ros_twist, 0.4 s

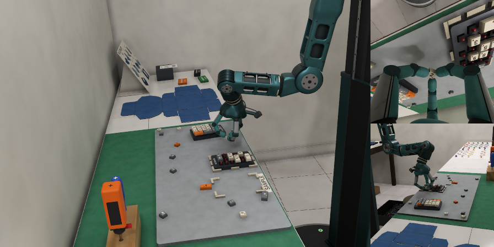R 379 -148 55, 23 -4 -97, 85 49 18, 17, tips 0 -17 136, 15 8 137, -14 8 137. Base. Camera 787 1029 663, -19 -90 -39, -96 25 -9

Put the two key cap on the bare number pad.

twist: {linear: {x: -0.001, y: 0.072, z: 0.016}, angular: {x: 0.35, y: -0.65, z: -1.61}}
gripper: {position: 0.002}
thumb: {thumb_x: 0.000, thumb_y: 0.000, thumb_z: 0.000}
index: {index_x: 0.000, index_y: 0.000, index_z: 0.000}
middle: {middle_x: 0.000, middle_y: 0.000, middle_z: 0.000}
cmd_vel: {linear: {x: 0.000, y: 0.000}, angular: {z: 0.000}}
